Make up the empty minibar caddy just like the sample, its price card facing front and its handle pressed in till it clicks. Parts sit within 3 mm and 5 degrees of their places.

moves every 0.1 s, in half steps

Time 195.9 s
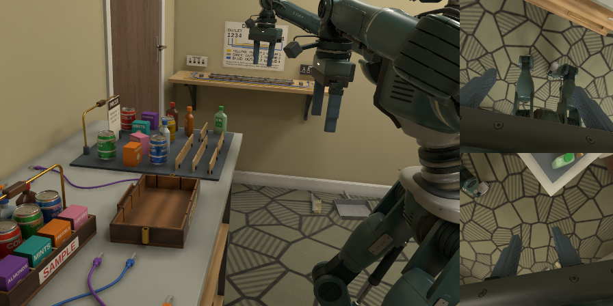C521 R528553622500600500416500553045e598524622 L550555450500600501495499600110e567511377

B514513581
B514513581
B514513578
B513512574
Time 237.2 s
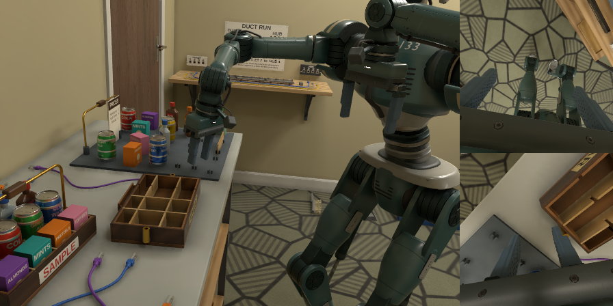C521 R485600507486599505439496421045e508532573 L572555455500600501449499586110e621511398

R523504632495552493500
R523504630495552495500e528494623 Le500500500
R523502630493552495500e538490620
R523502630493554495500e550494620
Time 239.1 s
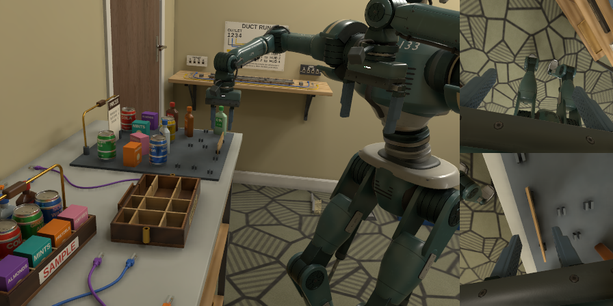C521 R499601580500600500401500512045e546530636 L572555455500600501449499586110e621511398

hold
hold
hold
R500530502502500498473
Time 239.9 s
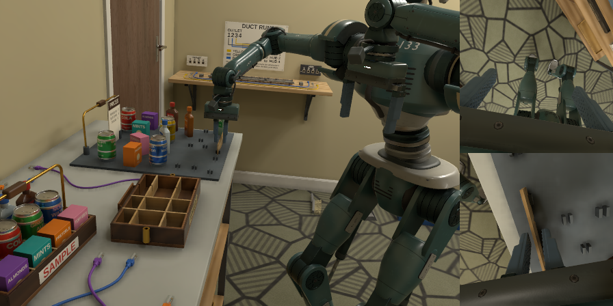C521 R498613580501600501401501512018e542531634 L572555455500600501449499586110e621511398

hold
hold
R500498500500500500482
hold
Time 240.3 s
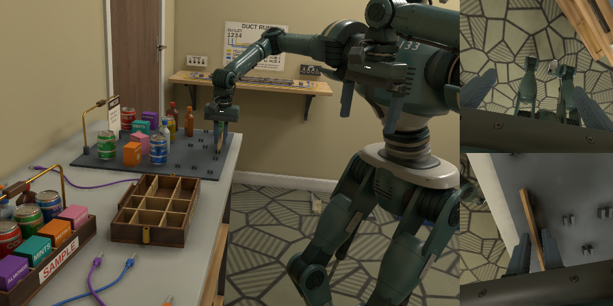C521 R499614580501600501401501512013e542531634 L572555455500600501449499586110e621511398

hold
hold
hold
hold
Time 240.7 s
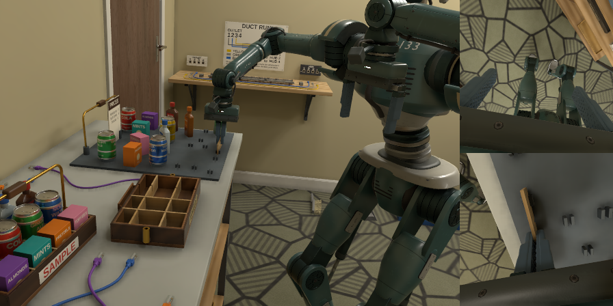C521 R499614580501600501401501512003e542531634 L572555455500600501449499586110e621511398

R500484500
R500468500
R500450500
R499442494500498500500
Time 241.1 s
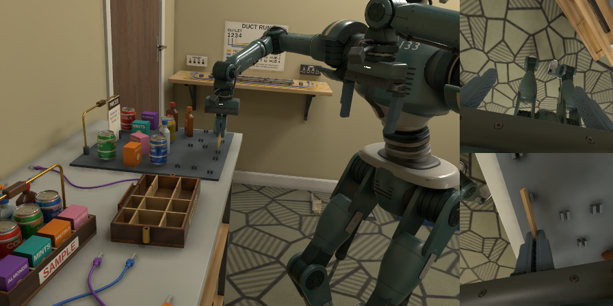C521 R499606580501600501401501511003e544530635 L572555455500600501449499586110e621511398

R494442471500482500500
R488450441500462500500
R483470416500448500500
R479490404500444500500e426500441
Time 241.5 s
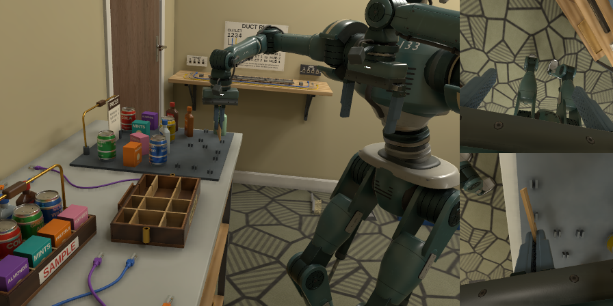C521 R496598567501600501401501483003e537530631 L572555455500600501449499586110e621511398

R479500400500440500500e424496431
R477500400500440502500
R479500402498440502500
R479500402498440500500
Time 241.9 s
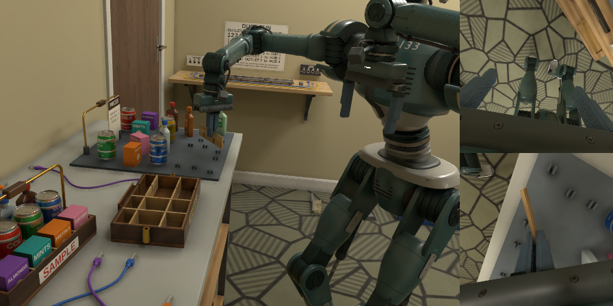C521 R491598546500600500418500443003e522530615 L572555455500600501449499586110e621511398

R479500402498440500500
R479500400498440502500
R479500400498440502500
R479500402500442500500
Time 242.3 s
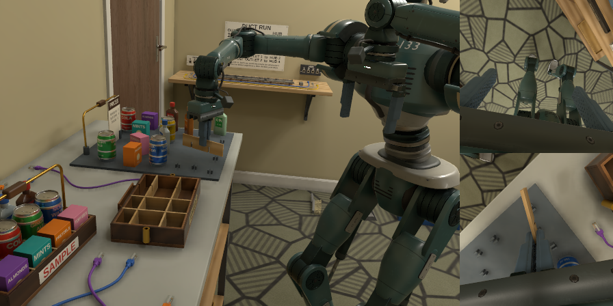C521 R486598525500600500449500414003e513531598 L572555455500600501449499586110e621511398

R482500412500448500500
R487500429498456502500e483494434
R493500459498474502500e493496465
Re499500490
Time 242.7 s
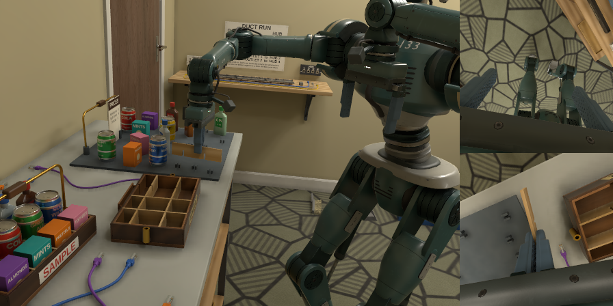C521 R484598513500600500473499404003e509531583 L572554455500600501450499586110e621511398

hold
hold
hold
hold
B504499505
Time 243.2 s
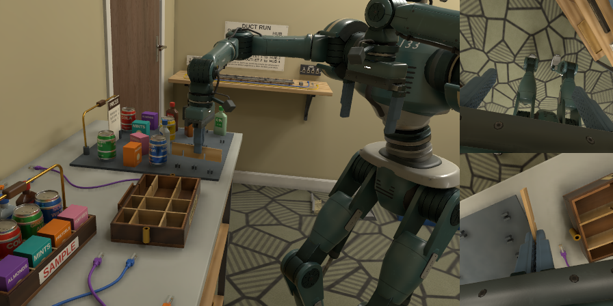C521 R484598513500600499473499404003e509531583 L572555455500600501449499586110e621511398

B513495519
B526491537
B536488551
B541486557
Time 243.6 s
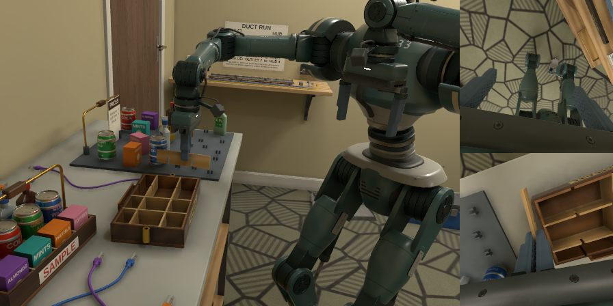C521 R476598499500600499482499402003e495531571 L570554449500600501442499581110e623511396

B537487552
B527490538
B512496518
hold
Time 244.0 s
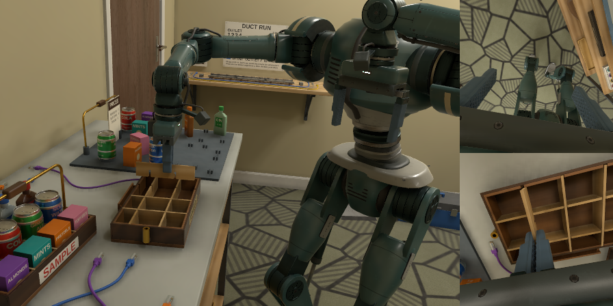C521 R468598479500600500493500400003e478531553 L566555440500600501433499574110e626511394

hold
hold
hold
hold
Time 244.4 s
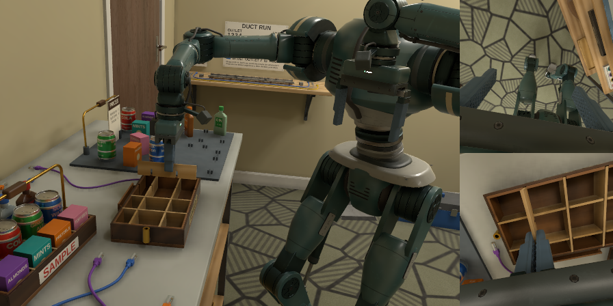C521 R469598480500600499493499400003e479531553 L567555440500600501433499574110e626511394

hold
R498514502501500490500
R499528504501500480500
R498522502500500484500
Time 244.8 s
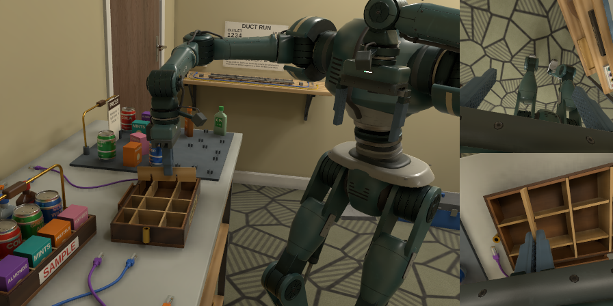C521 R468602480509600500493501400003e479533553 L567555440500600501433499574110e626511394

R500508500
hold
hold
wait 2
R500500502
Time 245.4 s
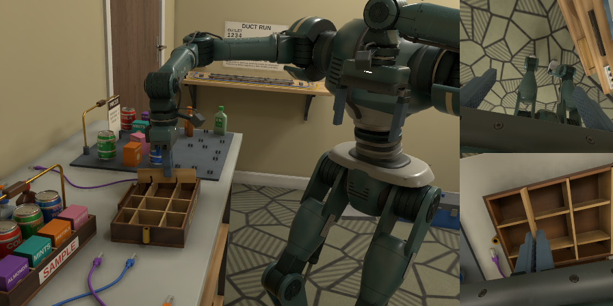C521 R468602480509600499493500400003e479534553 L567555440500600501433499574110e626511394

hold
R500500502
hold
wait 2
R500506500502498500500
